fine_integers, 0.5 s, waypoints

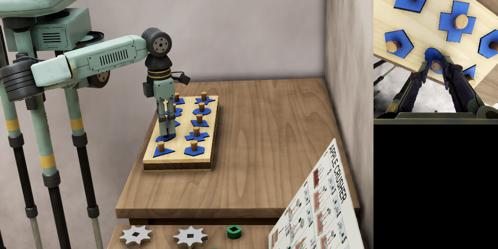R 498 -186 77, 0 0 -100, 50 -87 0, 29. Base. Camera 842 -1661 751, -17 90 -41, 99 15 -8
49811,-18553,7686,30354,8055,21,2927,0,0,0

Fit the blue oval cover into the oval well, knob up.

48536,-17662,17034,30333,8054,-78,7307,1,-20,-1
